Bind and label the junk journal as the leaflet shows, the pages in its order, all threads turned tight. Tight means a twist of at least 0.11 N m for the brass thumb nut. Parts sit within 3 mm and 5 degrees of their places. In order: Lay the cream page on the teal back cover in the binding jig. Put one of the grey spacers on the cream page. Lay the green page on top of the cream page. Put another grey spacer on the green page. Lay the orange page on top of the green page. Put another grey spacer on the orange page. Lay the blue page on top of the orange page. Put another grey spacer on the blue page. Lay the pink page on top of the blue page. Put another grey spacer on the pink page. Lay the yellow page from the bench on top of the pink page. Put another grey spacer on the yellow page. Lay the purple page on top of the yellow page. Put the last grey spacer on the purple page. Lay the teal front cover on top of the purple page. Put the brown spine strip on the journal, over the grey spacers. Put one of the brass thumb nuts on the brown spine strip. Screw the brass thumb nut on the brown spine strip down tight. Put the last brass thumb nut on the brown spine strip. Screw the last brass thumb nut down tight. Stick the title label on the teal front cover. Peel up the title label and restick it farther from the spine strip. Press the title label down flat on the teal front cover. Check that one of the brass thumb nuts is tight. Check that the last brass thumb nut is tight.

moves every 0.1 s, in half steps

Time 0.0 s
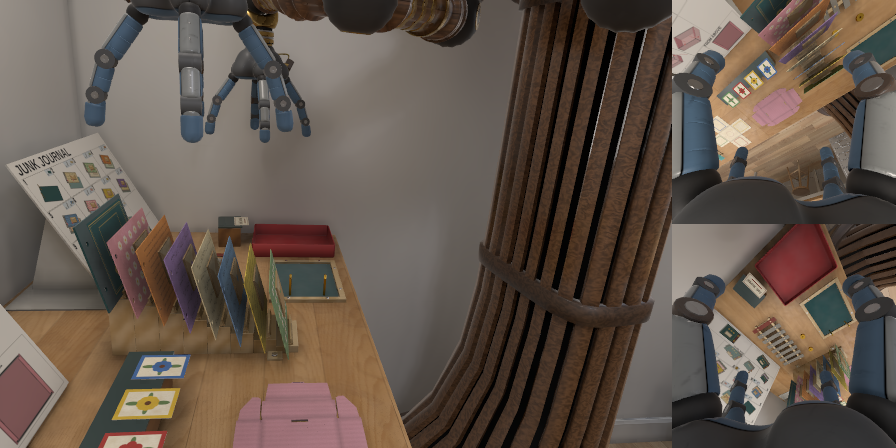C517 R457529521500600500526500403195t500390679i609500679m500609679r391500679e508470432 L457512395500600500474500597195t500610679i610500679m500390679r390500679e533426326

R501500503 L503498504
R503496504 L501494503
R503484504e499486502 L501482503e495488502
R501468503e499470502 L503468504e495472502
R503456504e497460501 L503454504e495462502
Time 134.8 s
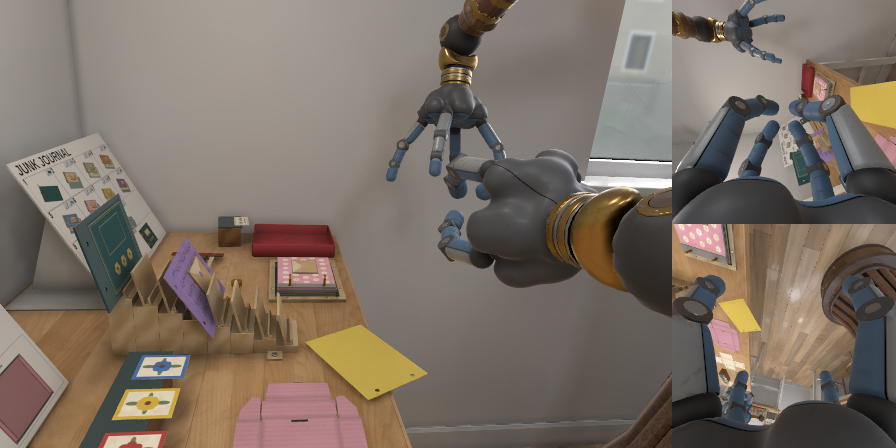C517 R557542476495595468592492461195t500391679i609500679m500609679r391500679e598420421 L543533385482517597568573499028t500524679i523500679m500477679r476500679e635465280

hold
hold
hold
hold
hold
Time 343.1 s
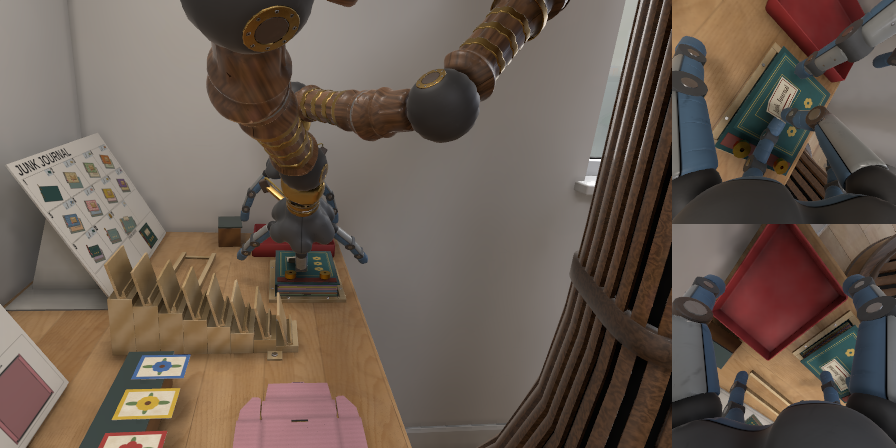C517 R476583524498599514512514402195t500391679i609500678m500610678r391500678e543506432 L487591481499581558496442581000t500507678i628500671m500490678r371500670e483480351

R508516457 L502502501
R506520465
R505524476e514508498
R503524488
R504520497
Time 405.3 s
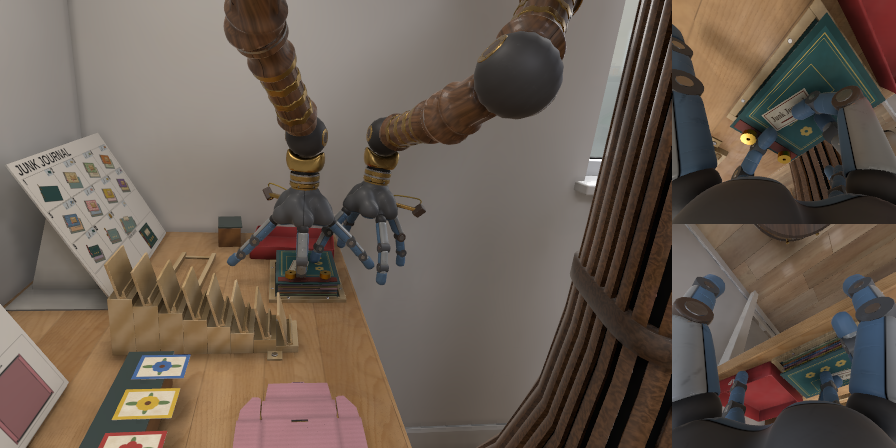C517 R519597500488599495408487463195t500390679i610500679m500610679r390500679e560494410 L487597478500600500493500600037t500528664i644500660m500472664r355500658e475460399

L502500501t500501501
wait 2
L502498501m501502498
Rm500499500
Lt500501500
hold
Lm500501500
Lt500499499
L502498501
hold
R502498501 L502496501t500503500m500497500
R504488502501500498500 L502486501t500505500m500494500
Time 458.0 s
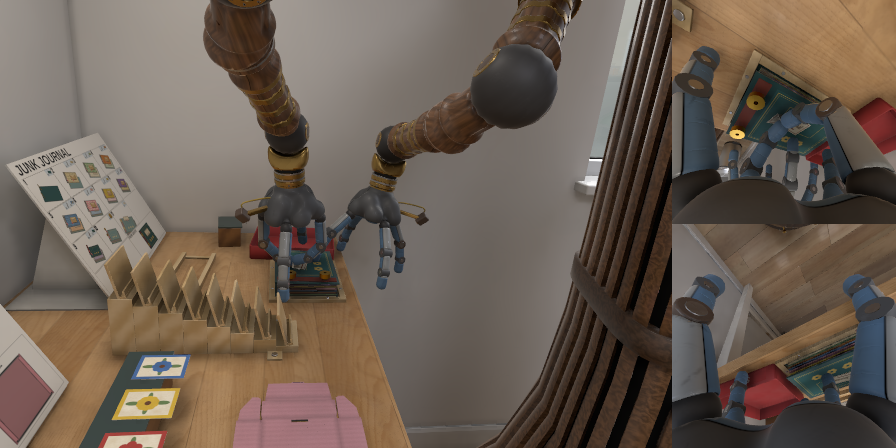C517 R520601503480598493410479462195t500390679i610500679m500615677r390500679e560498413 L483593477507599513401505509000t500508664i616500677m500495662r384500677e475469379

Rm498467509 L501492498
Rm498466509
R502522496m499465509 L500496500
R502516496m499464510 L502502501
R504510497m499465509 L502508501
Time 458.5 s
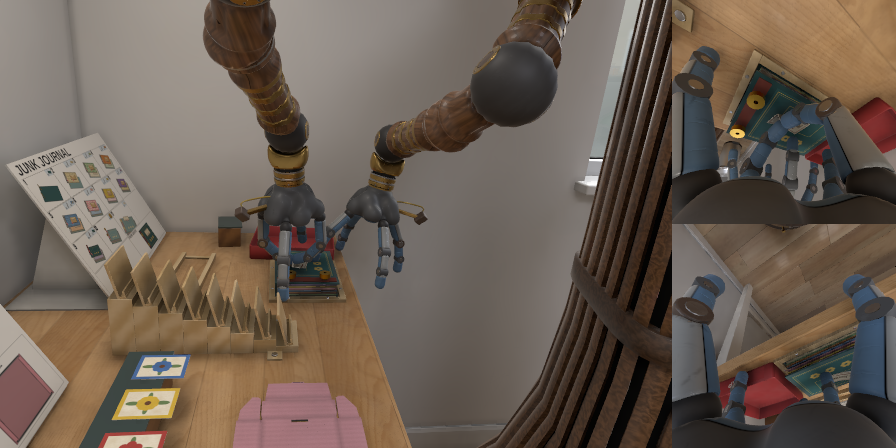C517 R519600502481598493410479463195t500390679i610500679m499610679r390500679e559497413 L483593477506599513401505509000t500507663i616500677m500494662r384500677e475469379

R509506500 L501506503
R510504503e492492498 L503504504
R510502503m500470507
hold
Rm501473506 Lt500485486m501520481
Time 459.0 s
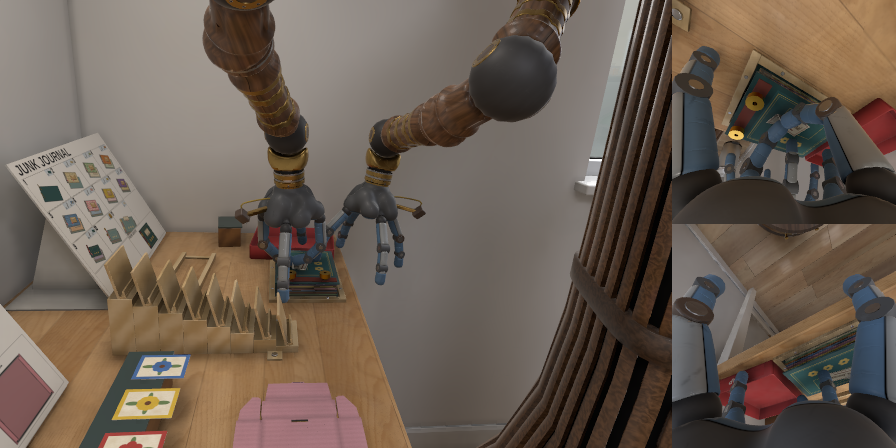C517 R519598502485599494409484463195t500390679i610500679m499606680r390500679e559495412 L483594477507599513401505509000t500507663i616500677m500494662r384500677e475469380

Rm501474506
Rm501475506
Rm500476506 L502502501t500486488m501518484
Rm500476506 Lt500489490m501515487
Rm500477506 L503504504t500490491m501513489
L503506504t500491493m501511491
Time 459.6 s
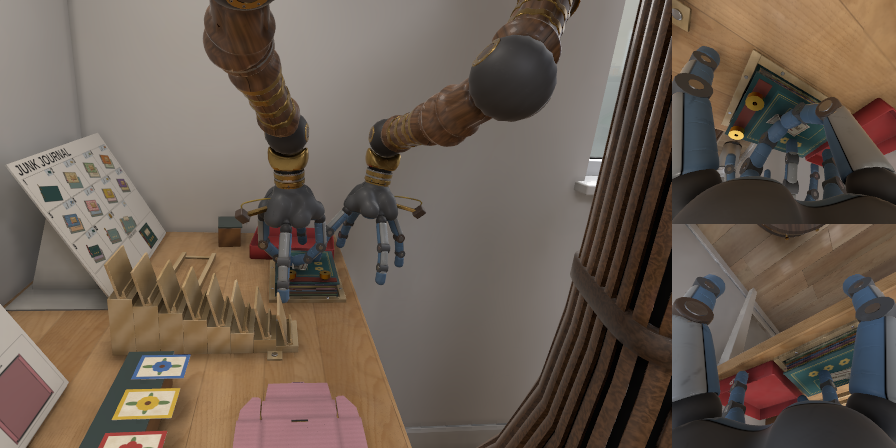C517 R519598502485599494409484463195t500390679i610500679m499607680r390500679e559495412 L483594477507599513401505509000t500507663i616500677m500494662r384500677e475469380

Rm501478506 L502508505t500492494m501510493
L502510505t500493494m501509493
Rm501478506 L504510506t500494495m501508494
Rm501479505 Lt500495496
hold
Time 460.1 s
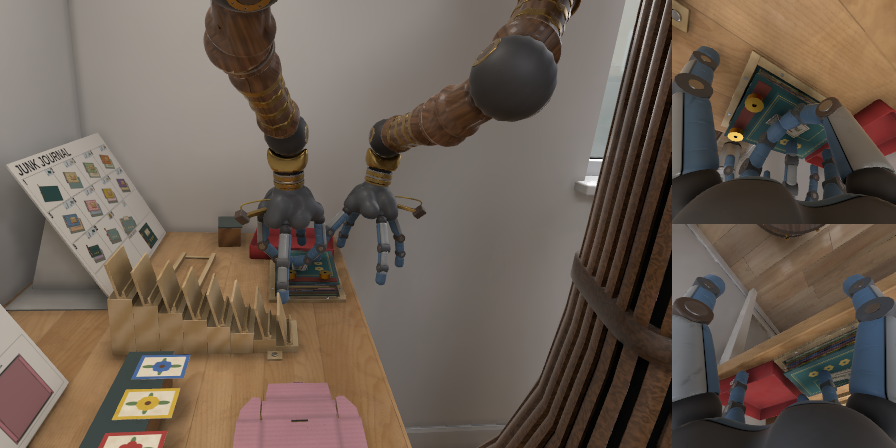C517 R519598502485599494408484463195t500390679i610500679m499607680r390500679e558495412 L482594477506599513401505509000t500507662i616500677m500493662r384500677e476470380

Rm501480505 Lt500496497m500508495
hold
Rm502481505 Lt500497498m500506496
Lt500499500m500502499
Rm502482505 Lt500501500m500499500
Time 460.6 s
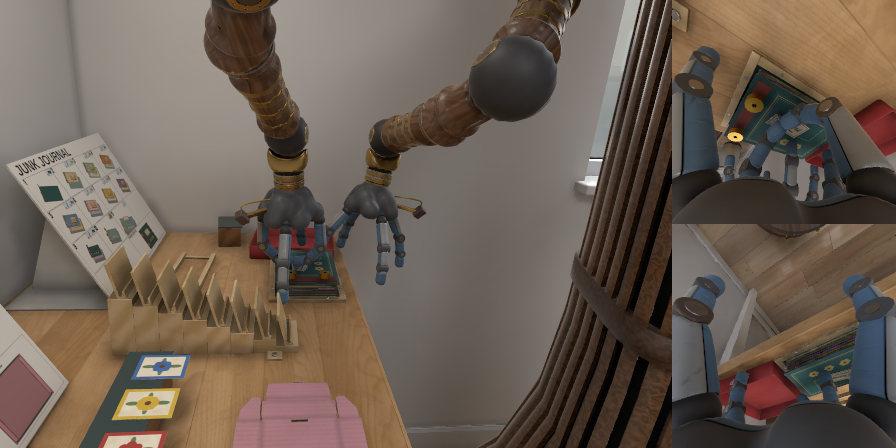C517 R519598502485599494408484463195t500390679i610500679m500608680r390500679e558495412 L483594477506599513401505509000t500507662i616500677m501493662r384500677e476470380

hold
Rm501482505 Lt500503500m500498500
R508510502m501483505 Lt500503501m500497501
Lt500505502m500495501
Lt500506502
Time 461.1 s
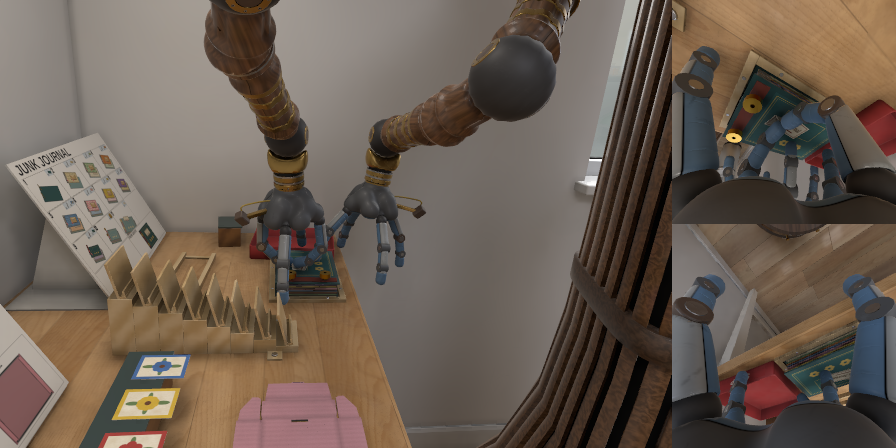C517 R519598502486599494408485463195t500390679i610500679m501608679r390500679e558495412 L482595478506599513401505509000t500509660i616500677m501490662r384500677e476470380

Rm500484505
Lm500499500
Lt500499500
Rm500484505 L504502502
Rm500485504 L505504503
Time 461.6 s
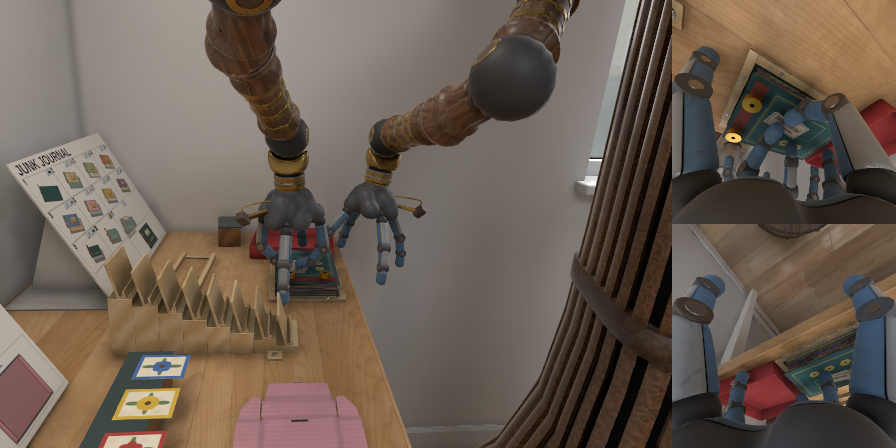C517 R519598502486599494408485463195t500390679i610500679m500608679r390500679e558495412 L483595478507599513401505509006t500513662i616500677m501488662r384500677e476470381

L505504504t500499500
L506506505
Lt500498500
Rm500486504
Rm500487504 Lt500497499
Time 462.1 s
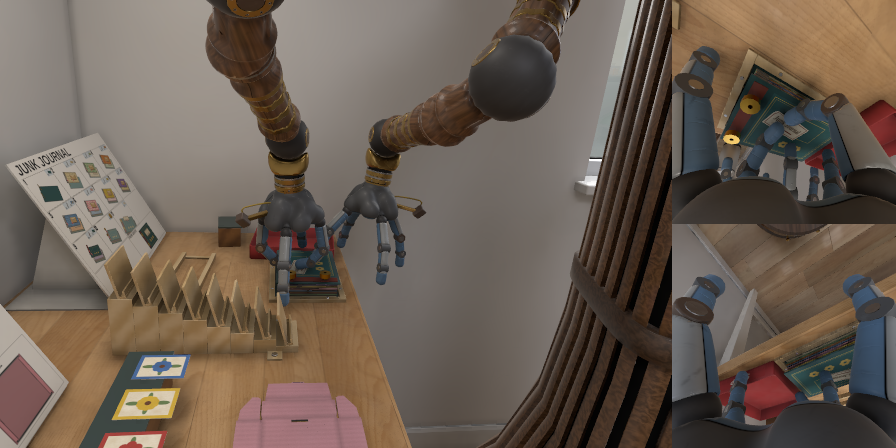C517 R519598502486599494408485463195t500390679i610500679m500608679r390500679e558495412 L483596478506599513401505509007t500514663i616500677m501488662r384500677e476471381

Lt500497498
Lt500496497
Rm500488505 L504498500
L504496500500500496500t500496497
L505494498t500496497
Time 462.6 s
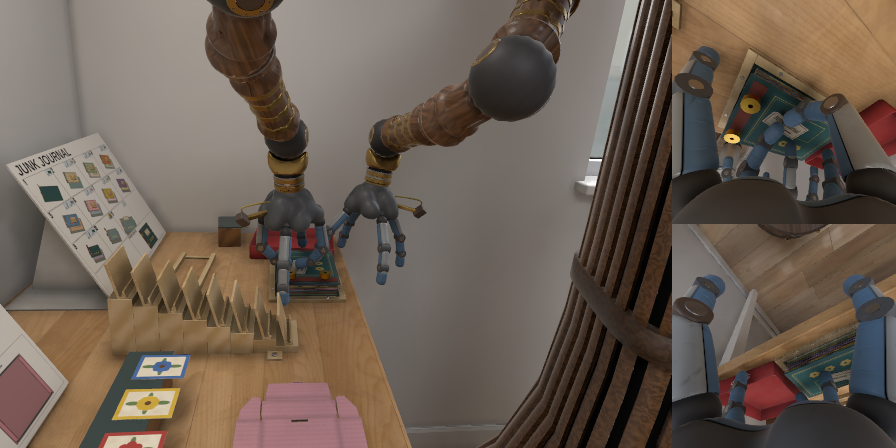C517 R520598502486599495408485463195t500390679i610500679m500609679r390500679e559495412 L483596478508599513401506509005t500512661i616500677m501488662r384500677e476471381

L505496498
L504496500
Rm499487504 L506498501t500499500
L506500501t500501500
L506502501
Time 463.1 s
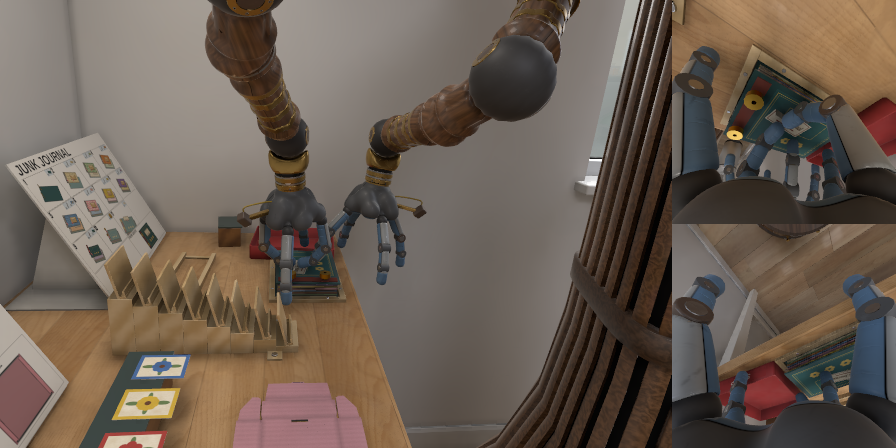C517 R520598502486599494408485463195t500390679i610500679m500609679r390500679e559495412 L484595478508599513401507509003t500510660i616500677m501488662r384500677e476471381

L504504500t500501501
L504506502t500501501
hold
L502502501
L502502501
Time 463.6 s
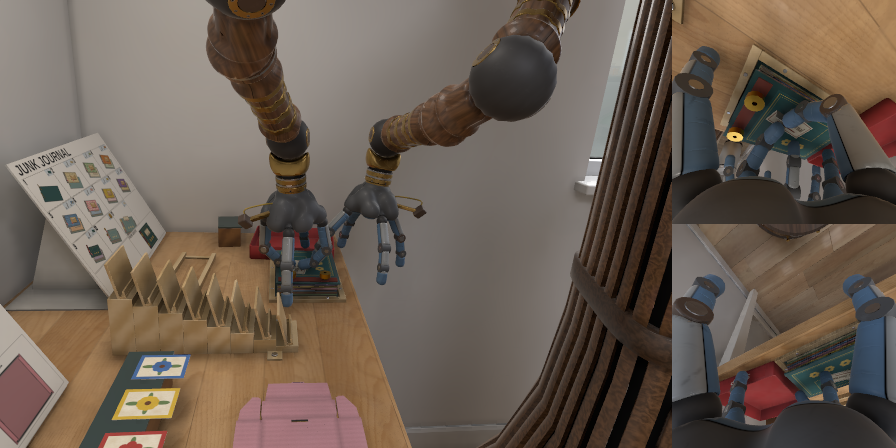C517 R520598502486599494408485463195t500390679i610500679m500609679r390500679e559495412 L484596478508599513401507509004t500511661i616500677m501488662r384500677e476471381

Rm500488503 Lt500501502
Lt500502502
hold
Rm500488504
L502502501501500503500t500502502
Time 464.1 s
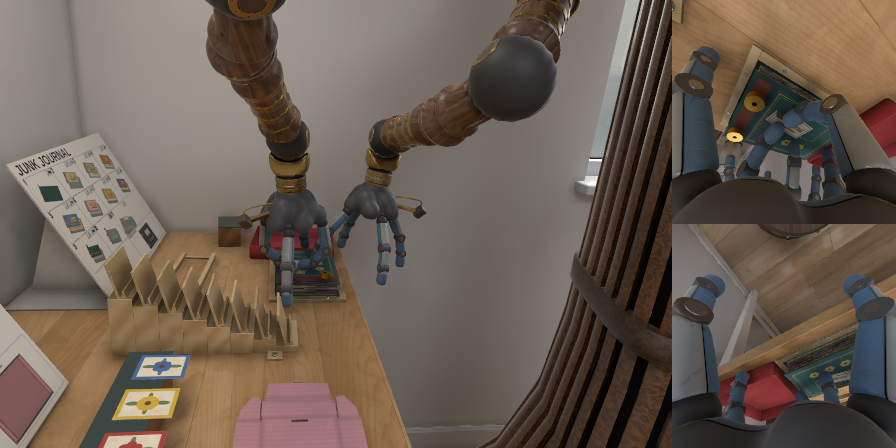C517 R520598502486599495408485463195t500390679i610500679m500610678r390500679e558495412 L484596478508599513401507509005t500512661i616500677m501488662r384500677e476471381

L499504502500500504500t500502502
L499504502500500504500
L499506502500498504500t500503503
Rm500488505
hold
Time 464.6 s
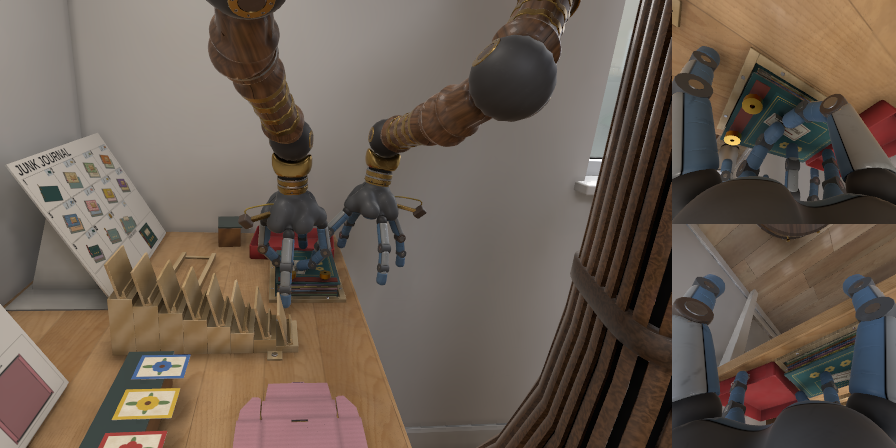C517 R520598502486599495408485463195t500390679i610500679m500610678r390500679e558495412 L483597478505599514400504508004t500511661i616500677m501488662r384500677e476471381

L504504500t500503504
hold
Lt500503504
hold
Lt500503503i530500480m499502501r470500480
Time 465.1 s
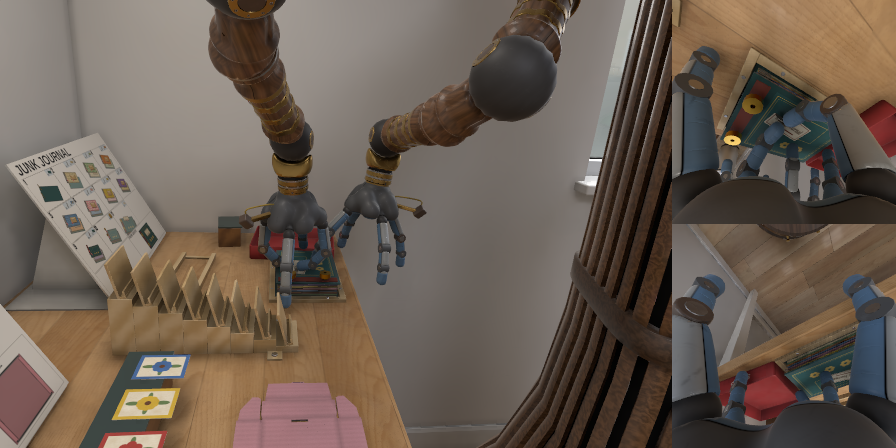C517 R520598502486599495408485463195t500390679i610500679m500610679r390500679e558495412 L484597478504599514400503508005t500513662i616500677m501488662r384500677e476471381

R504514502 L502506501t500501501m499504501
R504520500 L499506502i524500483
R504522500 L501506503m500505500
R504526500 L501506503t500496497i501500500m500506495r500499500
R504528500 L501506503t500491494i495500504m500512489r505500504
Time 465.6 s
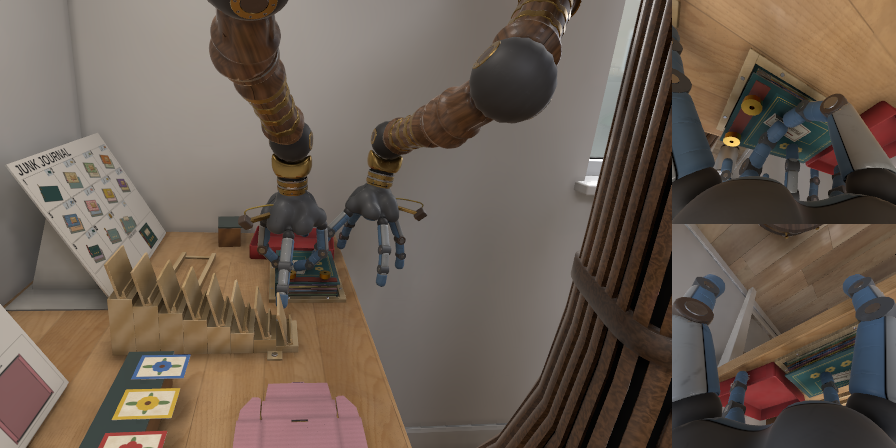C517 R520599502484598494409483463195t500390679i610500679m500611678r390500679e559496412 L483597478504599514400503508000t500512661i646500658m500494661r355500658e476472381

R504530500m500486505 L499506502t500488491i492500506m500516484r508500506
R504532500m500485505 Lt500490493i492500506m500515486r508500506
R504534497m500483506 Li492500506m500516487r508500506
R504534497m499482507 Li492500505r508500505
R504532495m499480507 Lt500490494i492500505r508500505
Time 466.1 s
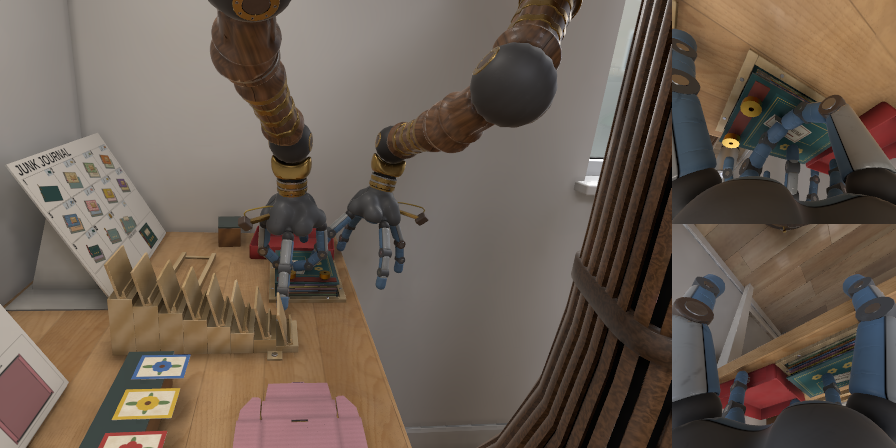C517 R519601503480598493410479463195t500390679i610500679m501614676r390500679e559498413 L483598478504599514400503508000t500509660i633500667m500495660r367500667e476472381

Rm498479508 Li492500505r508500505
Rm498477509 Lt500490493i492500505r507500504
Rm499474509 Li492500504m500516486r507500504
Rm499472510 Li492500504r506500504
R496528494m499470510 Li493500504r505500503
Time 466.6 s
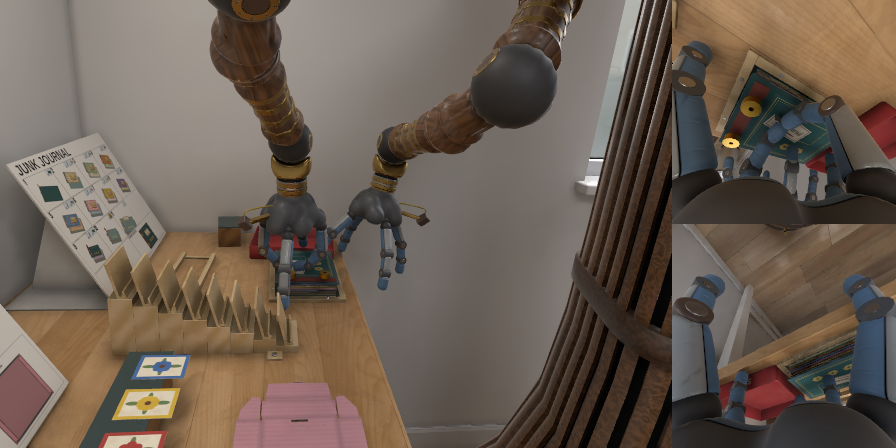C517 R520601503480598493410479462195t500390679i610500679m500618675r390500679e559498413 L483598478505599514400503508000t500509660i621500674m500494660r377500673e476472381

Rm499469510 Lr506500503
Rm499467511 Li496500502r506500503
Rm500466511 L502500501
Rm500464511 L502496501
Rm500463511 L500492500t500492494m500514488
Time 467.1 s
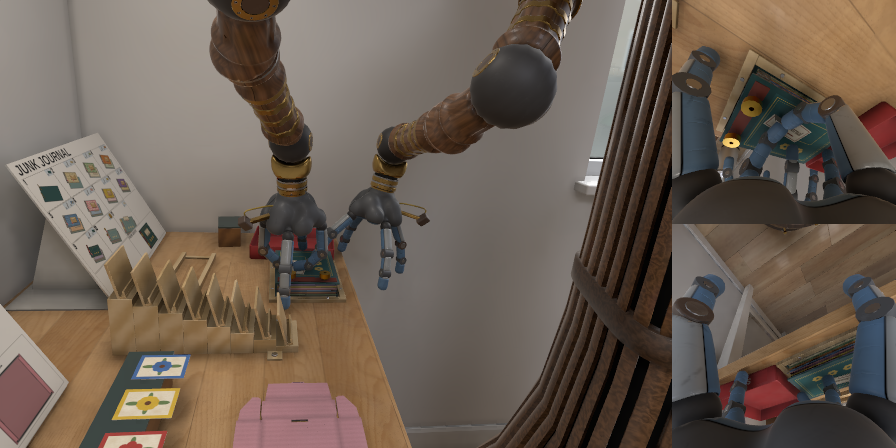C517 R520601503480598493410479462195t500390679i610500679m500617676r390500679e559498413 L483598478505599514400503508000t500509660i615500677m500494660r384500677e476472381

Rm500461511 L500488500t500493495m500512491
Rm500460512 Lt500492493m500513488
Rm500458512 Lt500490491m500515486
Rm500457512 Lm500516485
Rm500455511 Lt500488490m500518484
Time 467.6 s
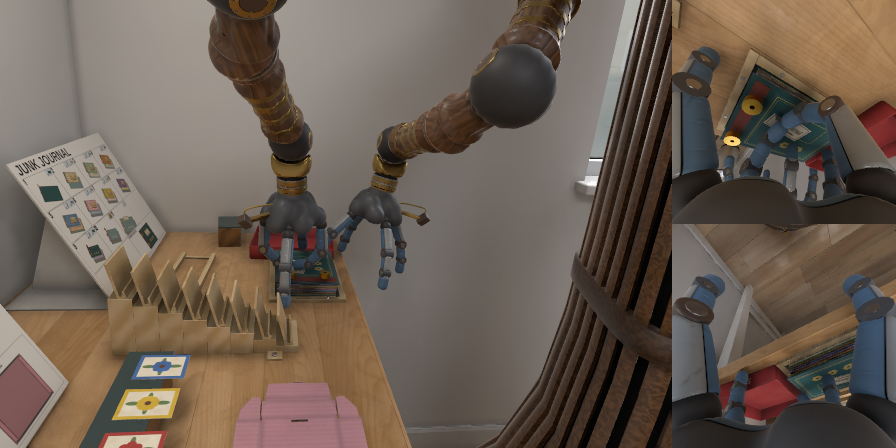C517 R520601503480598493410479462195t500390679i610500679m500617676r390500679e559498413 L483597478505599514400504508000t500509661i615500677m500494661r385500677e476471381

Rm500454511
Rm501453511 L500490500
Rm501452511 L500486500t500488490
Rm501451511 Lm500519483
Rm501450511
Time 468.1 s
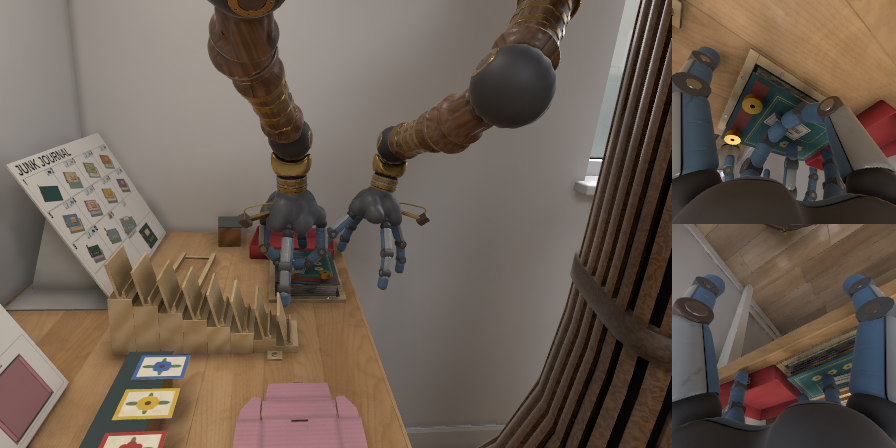C517 R520601503480598493410479462195t500390679i610500679m500616676r390500679e559498413 L483596478505599514400504508000t500509662i615500677m500495662r385500677e476471381

Rm501449511 Lt500487488
Rm501448511
L500490500
Rm501448510 L500486500
Rm501447510 L500484500
L500484500
Rm501447510 L498486499t500485486m500519483
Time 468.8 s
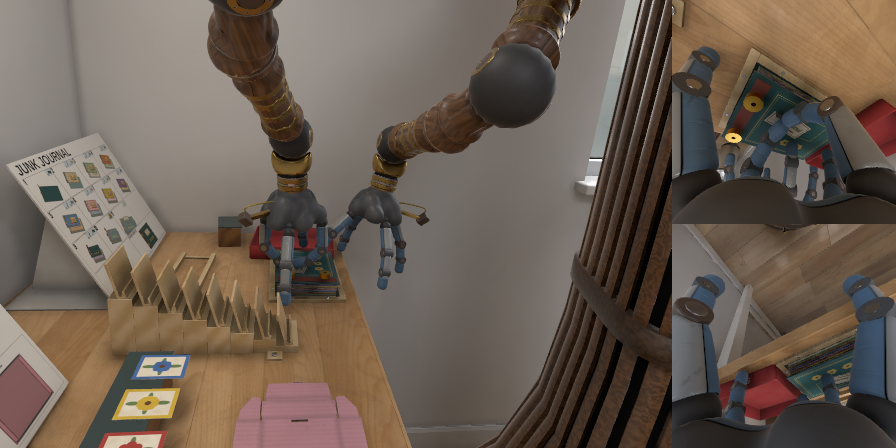C517 R520601503480598493410479462195t500390679i610500679m500615677r390500679e559498413 L484595478505599514400504508000t500510664i615500677m500496662r385500677e476471381

hold
Rm501447510 Lt500484485m500518484
Rm501446509
R499526497e493496501 L497496501
R499520497e491494500 L499500502
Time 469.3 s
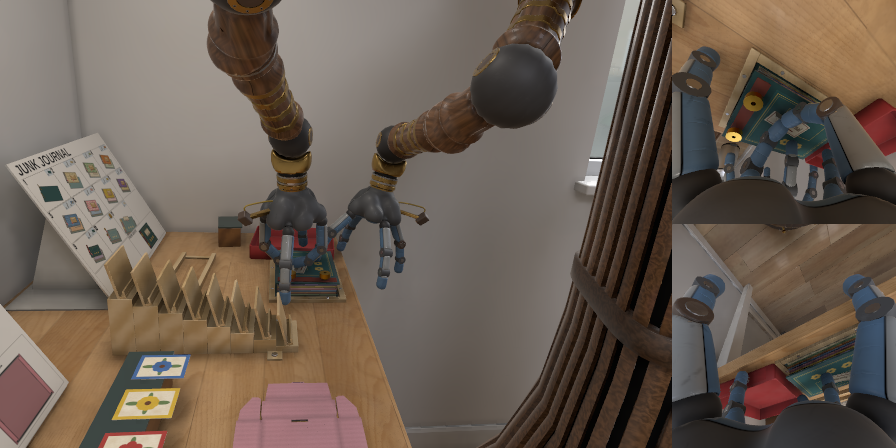C517 R519600502480598493410479462195t500390679i610500679m500611678r390500679e560498413 L483595478505599514400504508000t500509664i615500677m500495662r385500677e476470380

R502514496e487490498 L499504502
R507510499e488488497 L499508502t500488489m500515488
R513508502m501456507 L499504502498500499500t500496497m500505496
R514506503m501458506 L499504502499500497500t500501500m500499500
R513506504m501460506 L500506500500500496500t500502500
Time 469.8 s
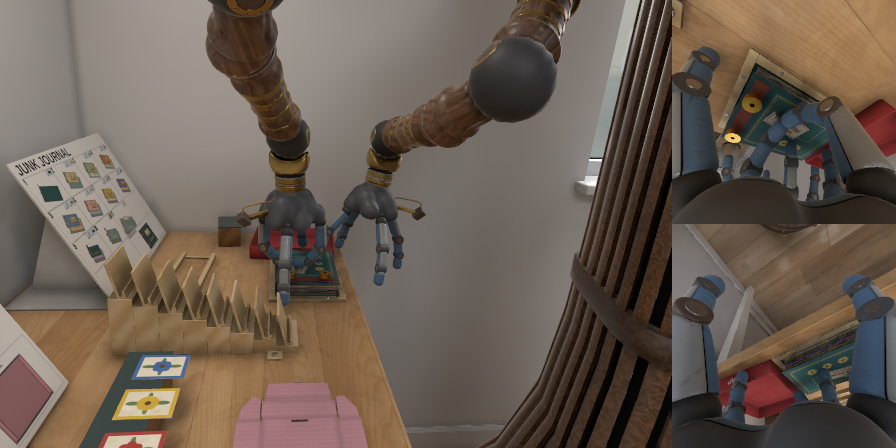C517 R518598502483598493409482463192t500390679i610500679m500602681r390500679e559496412 L483596478506599514400505508000t500510663i615500677m500494662r385500677e476471381

R513508504m501463506 Lt500501500
R513510504m500465506
Rm500467505 L504502502498500499500t500504500m500496500
Rm500469505 Lt500510500i514500493m500487500r486500493
Rm500470505 Lt500514499i521500489m500486500r483500491
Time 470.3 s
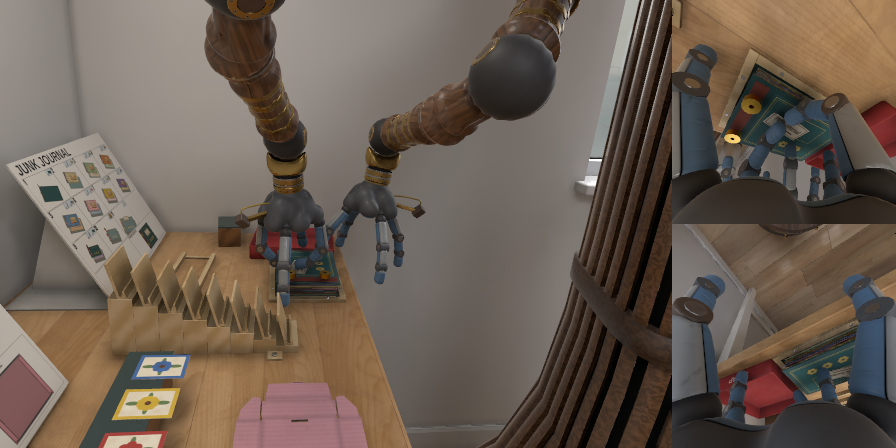C517 R518597502485599494409483463192t500390679i610500679m501602682r390500679e558495412 L483596478508599513401507508011t500517663i622500674m500487662r378500674e476471381

Rm500472505 Li520500488m500490501r483500490
Rm500474505 Lt500501500i515500489r484500489
Rm499475505 Lt500496500i511500491r486500489
Rm499476504 Li508500493r490500492
Rm499478504 Li505500496
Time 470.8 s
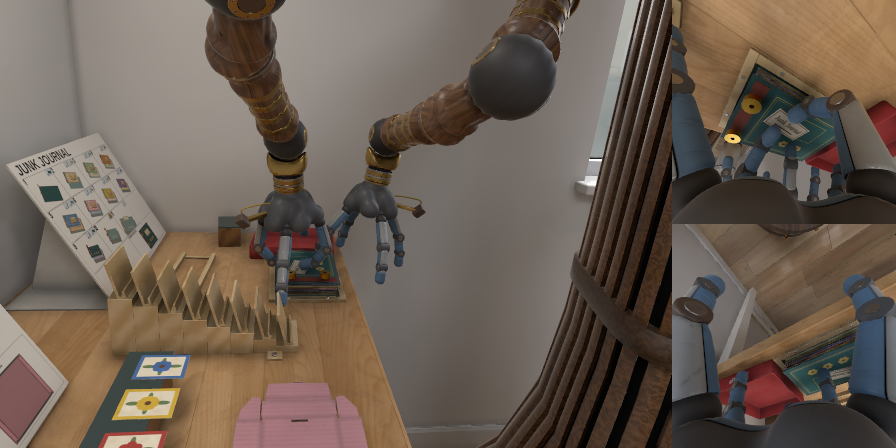C517 R519597502485599494409484463193t500390679i610500679m500603681r390500679e558495412 L483596478508599513401507508020t500520663i644500659m500480663r356500659e476471381

Rm499479504 Lt500503500m500497500r497500498
Rm499479504
Rm499480504 Lt500502500
Rm499481505
Rm499482505 Lt500503500m500497500
Rm499483505
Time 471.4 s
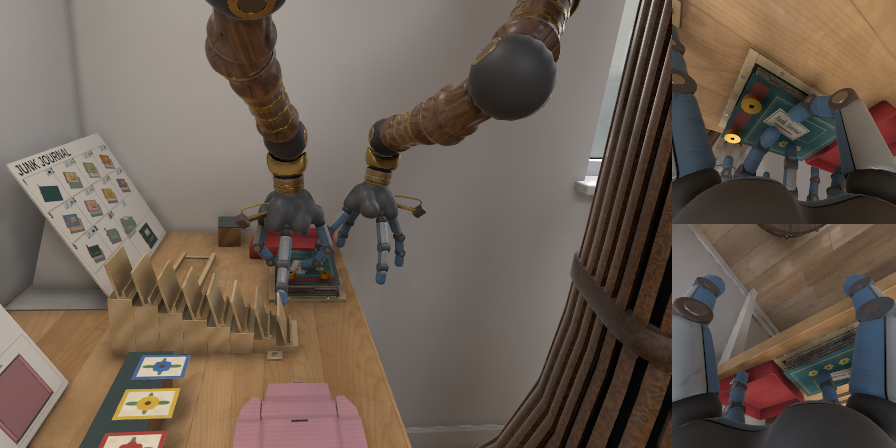C517 R519598502486599494408485463195t500390679i610500679m500606680r390500679e558495412 L483596478508599513401507508027t500523663i646500658m500477663r354500658e476471381

L502498501
Rm499483505
Rm499484504 Lt500502500m500497500
L502494501501500503500
Rm500485504 L502488501500500504500e496486500
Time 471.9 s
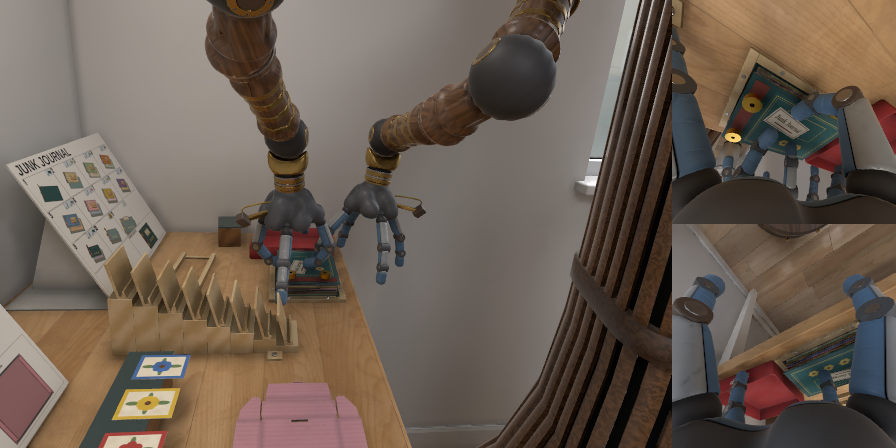C517 R519598502486599494408485463195t500390679i610500679m500606680r390500679e558495412 L483596478507599513401506508034t500527663i646500658m500473663r354500658e476471381

Rm499486504 L502484501500500504500e494482504
L504482502500500504500
Rm499487504 L502488501
hold
Rm500488504 L502498501
hold
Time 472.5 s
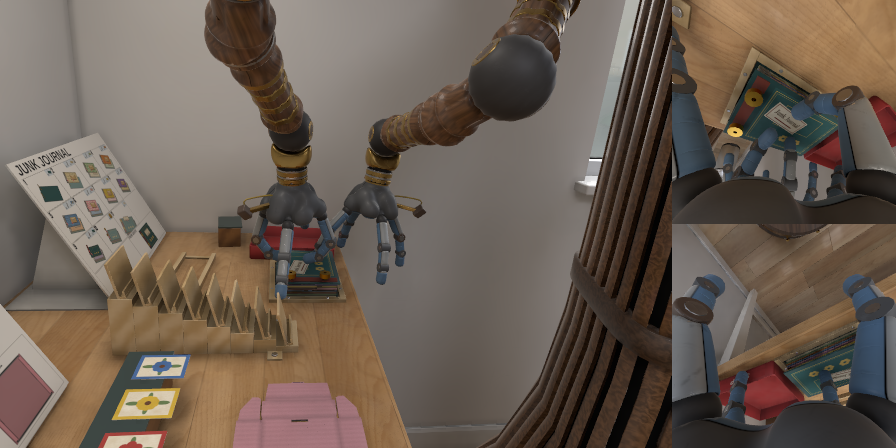C517 R519598502486599494408485463195t500390679i610500679m500607680r390500679e558495412 L483592478504599514400503508036t500527663i646500658m500472663r354500658e475467381

R505508503m500489504
R506500501
R508490502m499489504
R519484507m499490503
R535482515m499493502e504502500 Lt500497500m500503500
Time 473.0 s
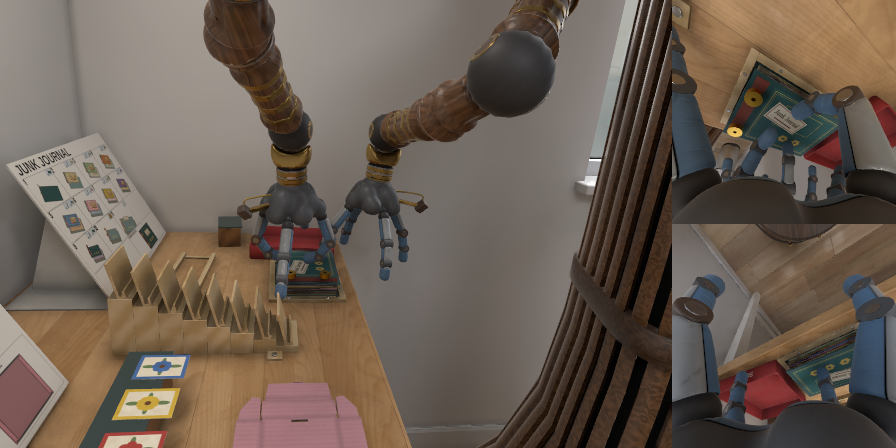C517 R522595503489599495408488463190t500390679i610500679m500600683r390500679e558494411 L483592478505599514400503508036t500527663i646500658m500472663r354500658e475467381

R562486524m500498500e513514504 L504498502500506500500t500498499m500503498
R583492531m500508497e516524508 L504500500499514502500t500494496i496500503m500509494r503500503
R588494534m501510496e516528512 L506500501498522504500t500499500i500500499m500501500r500500499
R584496532m501509497e513530515 L506498501500530504500t500496498i497500502m500506497r502500502
R571498528e508526515 L504498500500536504500t500501502i503500498m500498503r498500498
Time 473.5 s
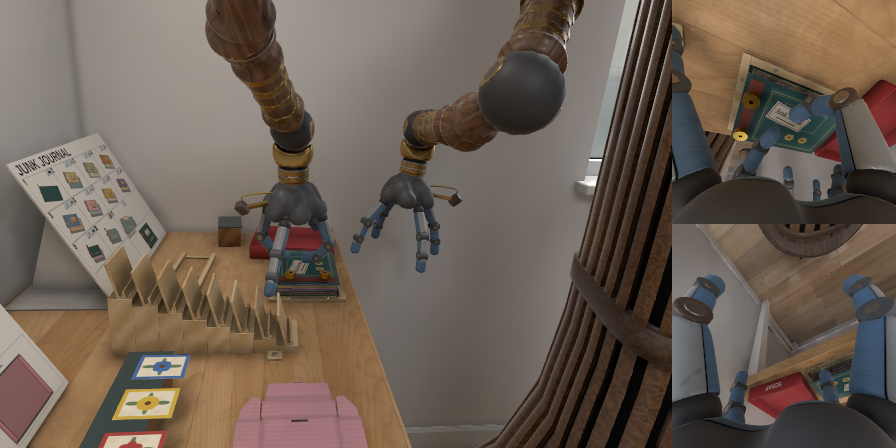C517 R541593510490599496408489463195t500390679i610500679m500607679r390500679e563500413 L484592478504599512403501525026t500523661i644500659m500478660r355500659e474465382

R556498523m500503499e506522514 L507498499498538504500t500499500i501500500m500502500r500500501
R538498514 L507498499498536504500t500496498i494500505m500506497r504500504
R524498510 L507498499499536506500t500501501i500500499m500498502r499500499
R513500504 L507498499499536506500i502500498
L507498499498536504500r497500497
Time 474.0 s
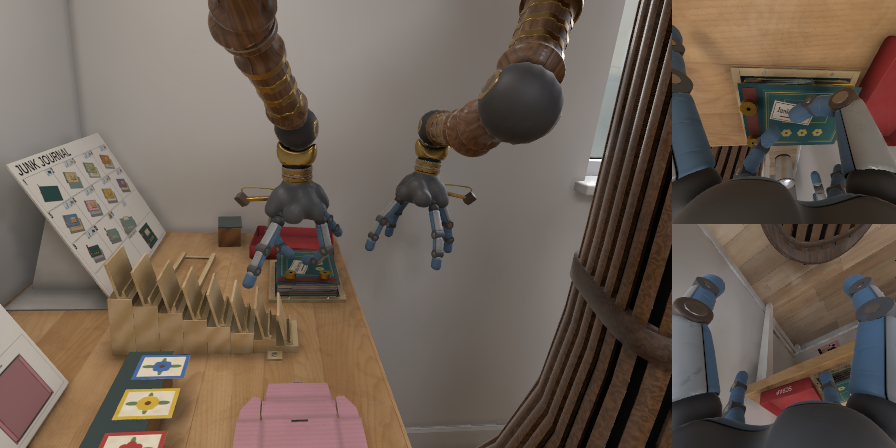C517 R551593514490599496408489463195t500390679i610500679m500610679r390500679e564503415 L485592478504599510420497560026t500523662i645500658m500478662r355500659e474462386

R502500501 L507498499498536504500
L505498498500536504500
L506498496499536506500
L508498497497536505500
L509498500498536504500
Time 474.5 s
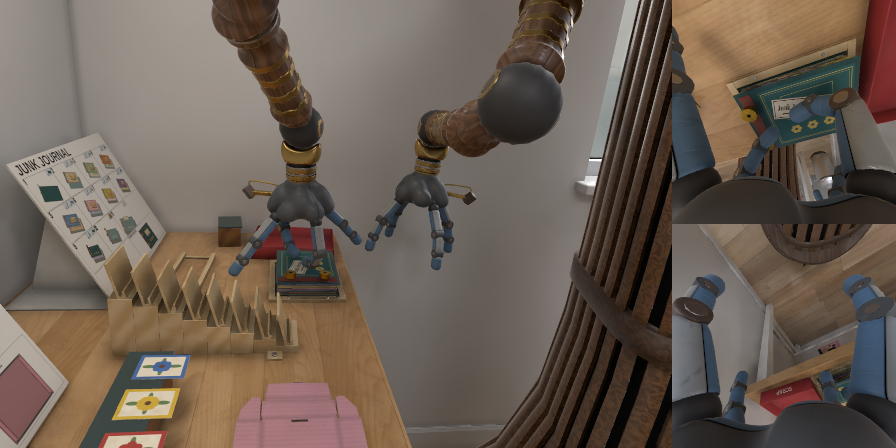C517 R550593514490599496408490463195t500390679i610500679m500610679r390500679e564503415 L486592477502600507446495584028t500524662i646500657m500476663r354500657e473458390

L507498499498536504500
L507498499498536504500
R498500499 L507498499500536504500
R489500495 L507498499500536504500
R474502490 L507500499498534504500
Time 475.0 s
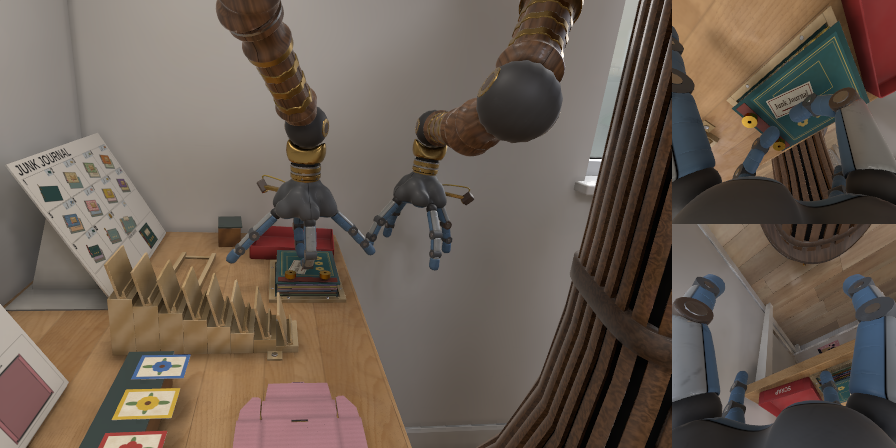C517 R549593514490599496408490463195t500390679i610500679m500610679r390500679e563503415 L488591477501600506476494597028t500524662i646500657m500476663r354500657e473455393

R447502481e491484491 L505504498498530504500
R426502473e490478488 L504508497500522504500
R417504470e484474488 L503512499501512503500
R420504472e479476492 L502516501e504524495
R434504476e483482494 Le504524493
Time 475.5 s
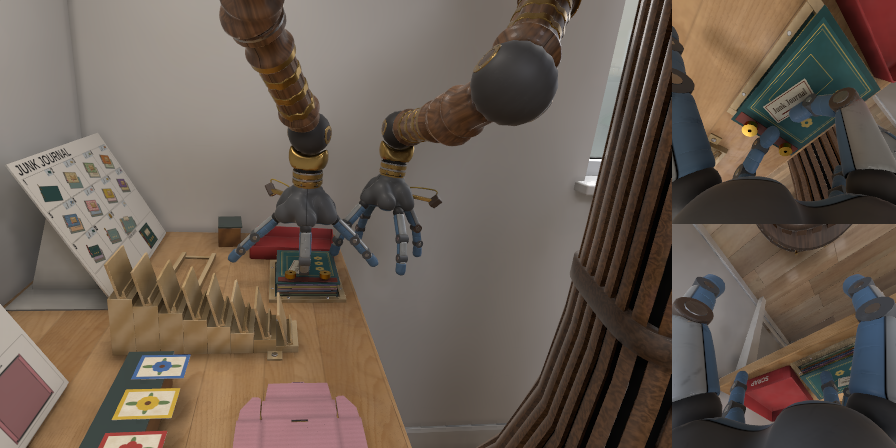C517 R528594506491599496408490463195t500390679i610500679m500610679r390500679e560497412 L488595476500600505493495600028t500524662i646500657m500476663r354500657e474457395

R451504483e487488498 L503502499500500500500
R474512490
R493518496
R502518501
R502514501m500499501
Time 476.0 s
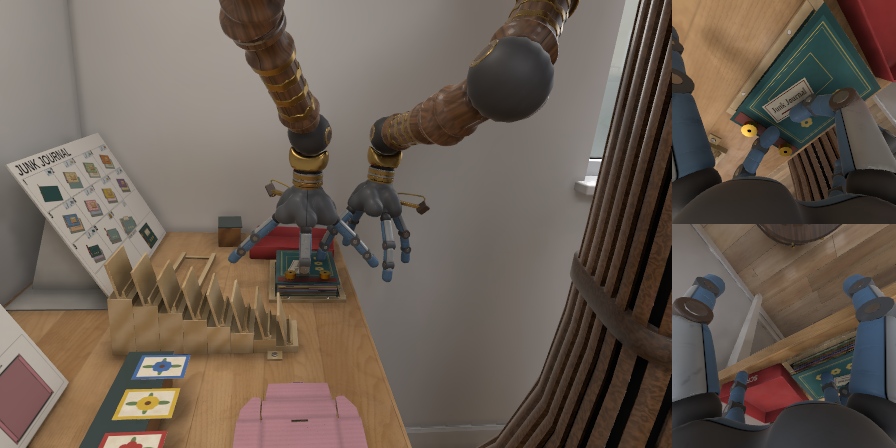C517 R523597504489599495408488463195t500390679i610500679m500612678r390500679e558496412 L488595476500600506493494600028t500524662i646500657m500476663r354500657e474458394

R502512501 L502500501
Rm500496502
Rm499496502
Rm499496502
Rm499495502
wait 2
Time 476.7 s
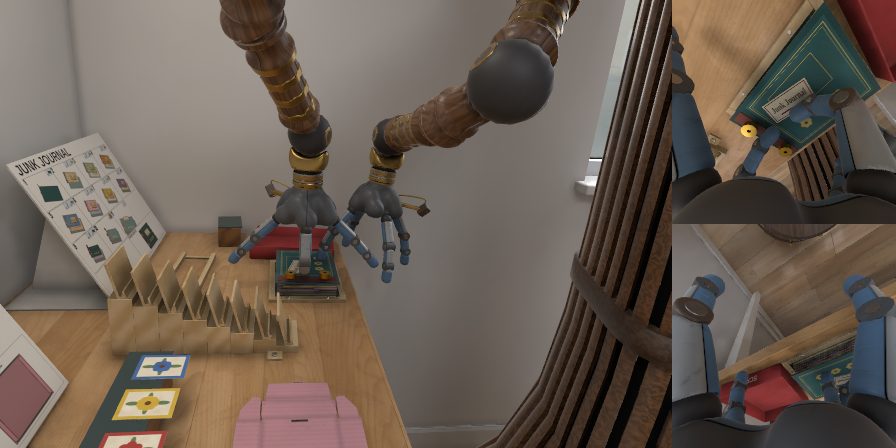C517 R522598504487599495408486463195t500390679i610500679m501611678r390500679e558496413 L488595476500600506493494600028t500524662i646500657m500476663r354500657e474458394

Rm498495502 L500498500
hold
Rm498494502
Rm498494503
hold
L503502499
L500506500497500501500
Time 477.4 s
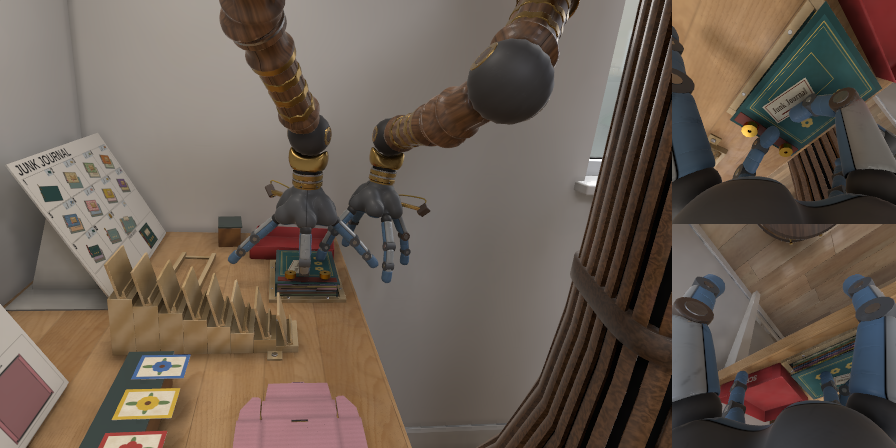C517 R522598504487599495408486463195t500390679i610500679m500611679r390500679e558496413 L488595476500600505493495600028t500524662i646500657m500476663r354500657e474458394

Rm498493502 L499508502
L501508503
hold
L504502502
L503502504
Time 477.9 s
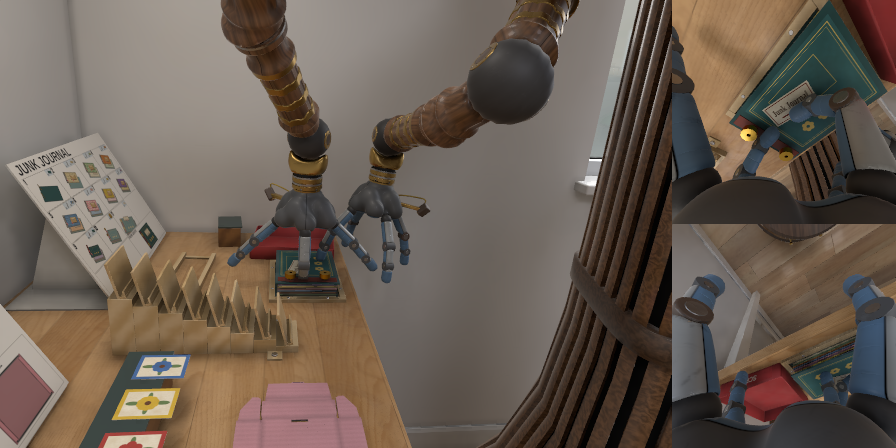C517 R522598504487599495408486463195t500390679i610500679m500610678r390500679e558496413 L488597476499600504493496600028t500524662i646500657m500476663r354500657e474459396

Rm499493503 L502500505
hold
L505500504
L505500504
Rm499492503 L502500505
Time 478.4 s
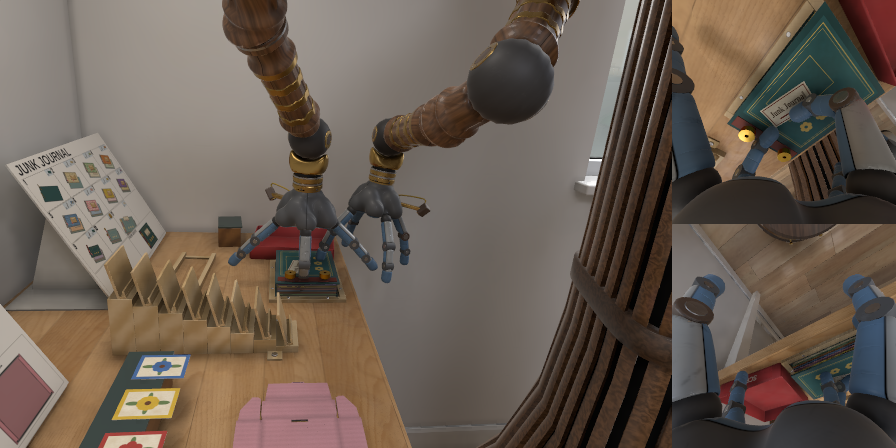C517 R522598504487599495408486463195t500390679i610500679m499611678r390500679e558496413 L488597477499600504493496600028t500524662i646500657m500476663r354500657e474459396

hold
Rm500492503
Rm500491503 Lm500501500
hold
Rm500491504
hold
L503500504m500502500
hold
Rm500491503 L502498505
hold
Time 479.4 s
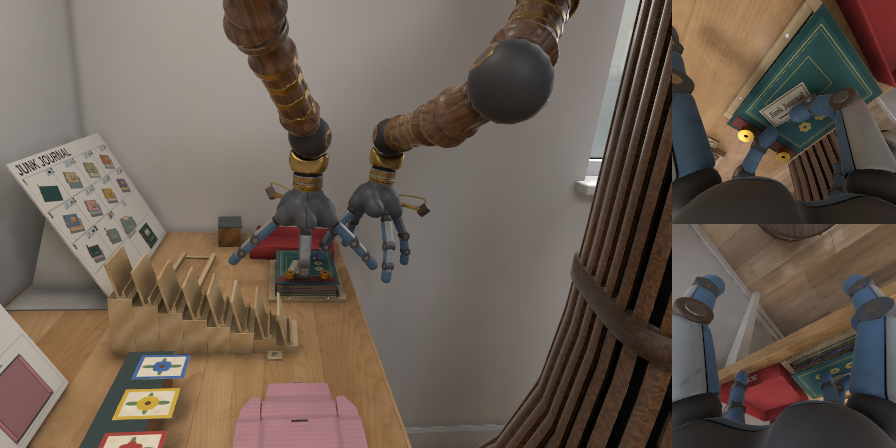C517 R522598504487599495408486463195t500390679i610500679m500610679r390500679e558496413 L488596478499600504493496600030t500524662i646500657m501474664r354500657e474459397

L503498504m499503499
L503496504m499504498
hold
Rm500491503 L501496503m499505497
hold
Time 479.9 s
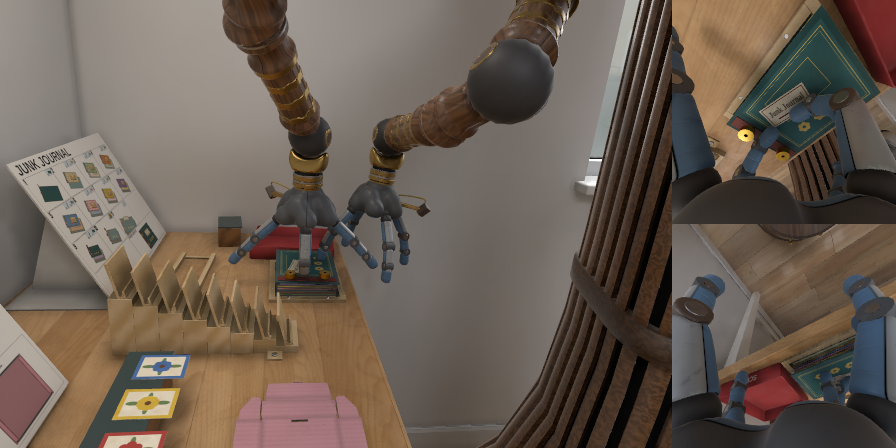C517 R522598504487599495408486463195t500390679i610500679m500610679r390500679e558496413 L488596478499600504493496600027t500524662i646500657m500477663r354500657e474459397

hold
Rm500491503 Lm500499500
Lm500498501
R504500500 L502494501t500501500m500497501
R504490500 L503486499
R516482503e502496496 L501482498
